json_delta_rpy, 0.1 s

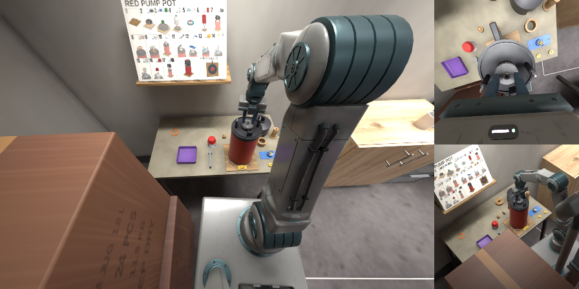R 493 24 1022, -1 0 -100, -15 -99 0, 32. Base. Head 2 54. Camera -4 153 1512, 58 2 -81, 4 -100 0

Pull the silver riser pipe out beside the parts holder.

{"arm": {"position": {"x": 0.2, "y": -0.2, "z": -1.8}}}
